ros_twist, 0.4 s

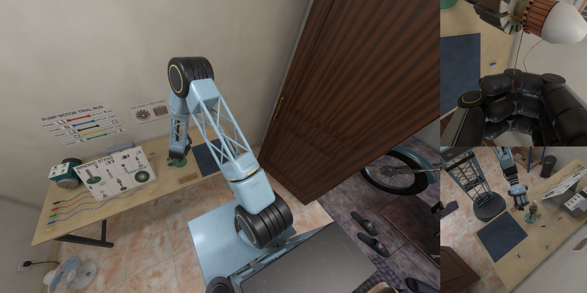R 771 97 271, 78 -31 -55, 61 17 77, 0, tips 0 8 157, 30 -25 124, 0 -20 119, -30 -25 119. Base. Camera 9 172 1091, 57 -26 -78, -42 -91 0

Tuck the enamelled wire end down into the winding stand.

twist: {linear: {x: -0.060, y: 0.038, z: -0.064}, angular: {x: 0.77, y: -0.04, z: -0.49}}
gripper: {position: 0.000}
thumb: {thumb_x: 0.000, thumb_y: 0.000, thumb_z: 0.000}
index: {index_x: 0.000, index_y: 0.000, index_z: 0.000}
middle: {middle_x: 0.000, middle_y: 0.000, middle_z: 0.000}
ring: {ring_x: 0.000, ring_y: 0.000, ring_z: 0.000}
cmd_vel: {linear: {x: 0.000, y: 0.000}, angular: {z: 0.000}}
